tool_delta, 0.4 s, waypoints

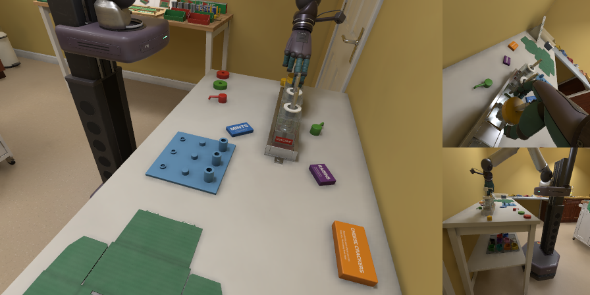R 261 294 732, 0 100 0, -21 0 -98, 68, tips 14 5 124, 25 88 125, 7 88 125, -10 42 59, -22 40 54. Base. Camera 1289, 4 63 78, 100 -7 0

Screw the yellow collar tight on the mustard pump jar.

R499498498500499400499t501501500i499500500m500501500r500499505l500500503 B500500500
